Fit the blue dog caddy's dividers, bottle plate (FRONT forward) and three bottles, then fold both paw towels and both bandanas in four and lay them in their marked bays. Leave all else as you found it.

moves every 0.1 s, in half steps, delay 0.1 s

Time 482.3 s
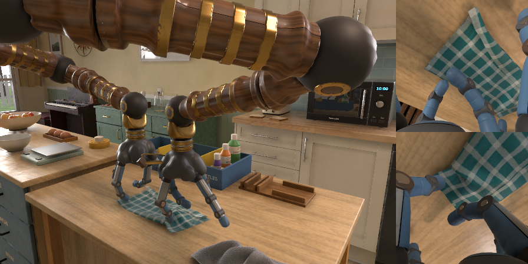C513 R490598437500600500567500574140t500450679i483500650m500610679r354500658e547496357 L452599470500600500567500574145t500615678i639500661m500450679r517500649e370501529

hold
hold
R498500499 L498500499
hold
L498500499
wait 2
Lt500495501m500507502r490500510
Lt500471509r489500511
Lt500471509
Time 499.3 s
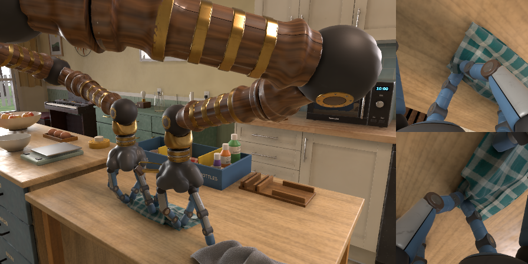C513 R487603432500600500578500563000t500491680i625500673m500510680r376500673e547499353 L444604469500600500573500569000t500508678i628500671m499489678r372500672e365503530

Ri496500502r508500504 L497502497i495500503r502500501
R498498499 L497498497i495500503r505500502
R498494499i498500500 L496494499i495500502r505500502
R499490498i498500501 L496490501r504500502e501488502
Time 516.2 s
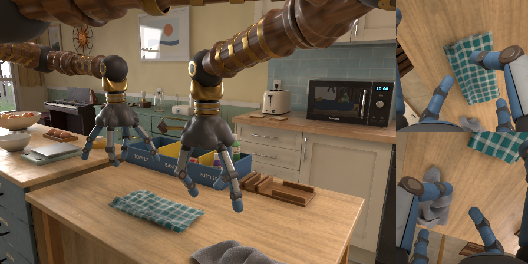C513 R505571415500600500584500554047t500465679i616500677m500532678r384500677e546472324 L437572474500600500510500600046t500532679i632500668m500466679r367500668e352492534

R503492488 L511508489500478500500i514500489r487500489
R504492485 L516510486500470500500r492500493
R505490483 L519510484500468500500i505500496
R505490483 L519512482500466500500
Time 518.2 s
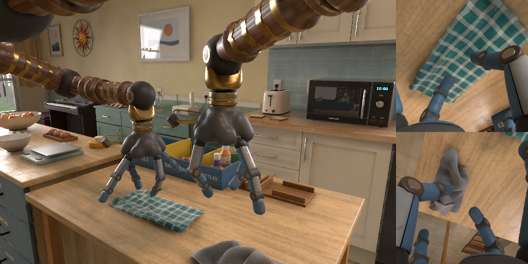C513 R513564401500600500584500554047t500465679i616500677m500532678r384500677e539464304 L460591458500600500423500564046t500532679i646500658m500467679r354500657e378515522

R504494491 L516530486501488498500
L511526490501492498500
R499498498 L505522495
L501520498e505506495
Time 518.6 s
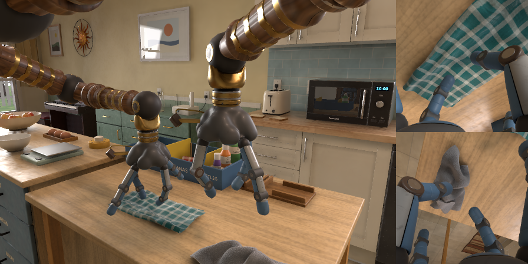C513 R515564399500600500584500554047t500465679i616500677m500532678r384500677e538463302 L464598455500600500418500558046t500532679i646500658m500467679r354500657e382520518

L499520498e503506497
L498518499e501508496
L498514499e501506496
L498510499
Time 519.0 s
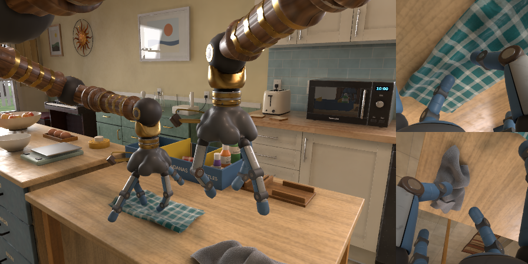C513 R515564399500600500584500554047t500465679i616500677m500532678r384500677e538463302 L464602455500600500418500558046t500532679i646500658m500467679r354500657e382521518

L498508499
L496506499
hold
L496502499t500501500
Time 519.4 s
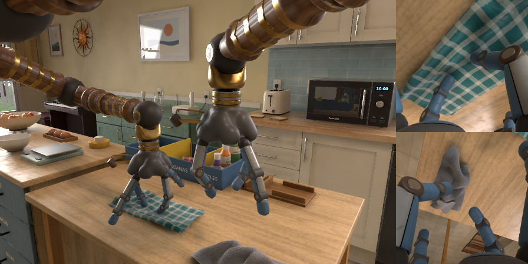C513 R515564399500600500584500554047t500465679i616500677m500532678r384500677e538463302 L464604455500600500419500558045t500532678i646500658m500467679r354500657e382522517

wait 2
Lt500498501m500503500
Lt500496501m500505500
hold
Lt500495500m500505500
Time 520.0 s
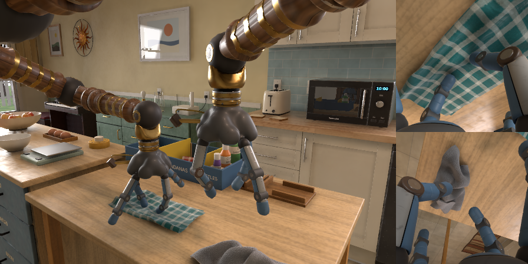C513 R514564399500600500584500554047t500465679i616500677m500532678r384500677e538463302 L464604455500600500419500558038t500529679i646500658m500471679r354500657e382522518

Lt500495500m500505500
Lt500495500m500505500
Lt500495500m500505500
Lt500495500m500505500
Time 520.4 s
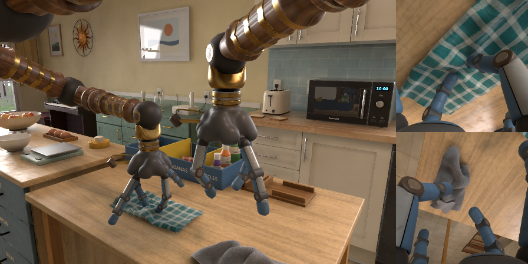C513 R515564399500600500584500554047t500465679i616500677m500532678r384500677e538463302 L464604455500600500419500558028t500523679i646500658m500476679r354500657e382522517

Lt500495500m500505500
Lt500495500m500505500
Lt500495500m500505500
Lt500495500m500505500
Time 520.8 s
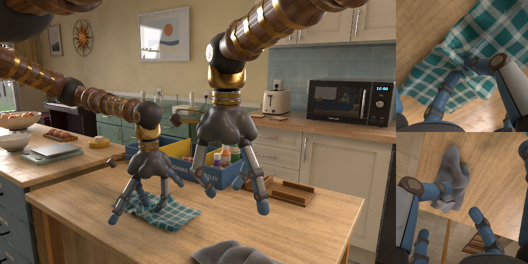C513 R515564399500600500584500554047t500465679i616500677m500532678r384500677e538463302 L464604455500600500419500558015t500516679i646500658m500482679r354500657e382522518

Lt500495500m500505500
Lt500496500m500505500
Lt500495500m500505500
Lt500495500m500505500
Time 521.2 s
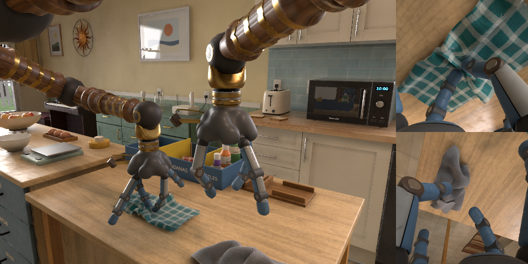C513 R515564399500600500584500554047t500465679i616500677m500532678r384500677e538463302 L464604455500600500419500558004t500511679i646500658m500487679r354500657e382522517

Lt500497500m500506500
L498504499t500494496i499500501m500510495r501500501
Lt500482489i496500504m500525484r507500506
Lt500472482i493500506m500537472
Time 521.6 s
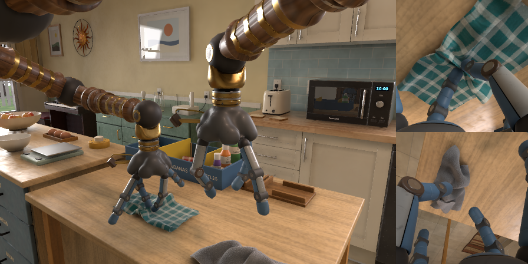C513 R515564399500600500584500554047t500465679i616500677m500532678r384500677e538463302 L464604455500600500419500558001t500511680i645500659m500490679r355500659e382522518

Lt500470480i491500507m500539469r508500506
Li490500507r508500506
Li493500505r508500506
Lr508500505
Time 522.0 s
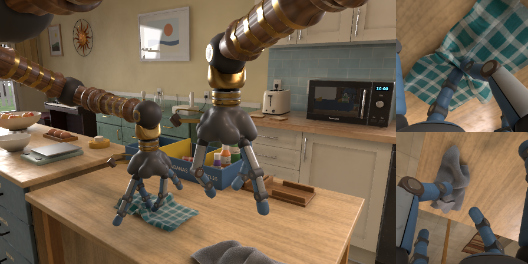C513 R514564399500600500584500554047t500465679i616500677m500532678r384500677e538463302 L464603455500600500419500558000t500509680i629500671m500489680r365500666e382522518

Li501500499r508500505
Lr508500505
Lr508500505
Li504500497r509500505
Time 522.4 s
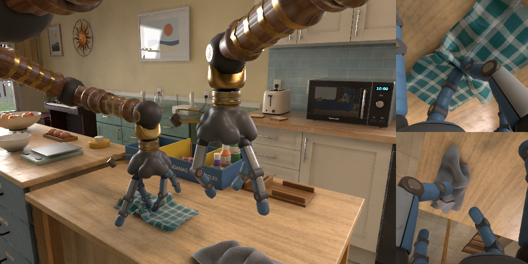C513 R515564399500600500584500554047t500465679i616500677m500532678r384500677e538463302 L464603455500600500419500558000t500509680i625500674m500490680r374500672e382522518

Lr507500504
L498500499i505500497r505500502
L498494499r504500502
L496490499
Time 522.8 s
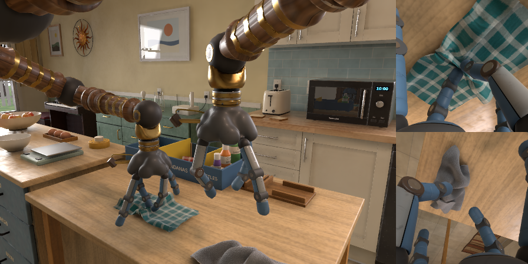C513 R515564399500600500584500554047t500465679i616500677m500532678r384500677e538463302 L465603455500600500419500558000t500510680i626500673m500490679r382500676e382522518

L496484499r502500501
L496480499
L498480499
L498480501
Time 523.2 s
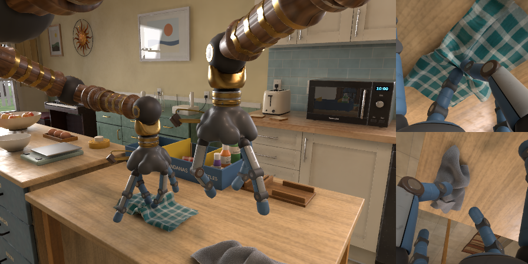C513 R515564399500600500584500554047t500465679i616500677m500532678r384500677e538463302 L464599455500600500419500558000t500510680i629500671m500490679r384500677e382521518

L498480501
L498482499
L498482499
L496480499
